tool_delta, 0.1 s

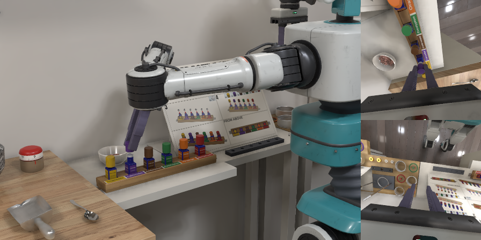R 363 292 1693, 0 100 0, -84 0 -55, 38. L -144 456 1287, -33 93 -15, 42 0 -91, 23. Base. Camera 554, -1 29 96, 100 2 0

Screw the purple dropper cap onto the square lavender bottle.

R500500500 L503500507500500500477 B500500500
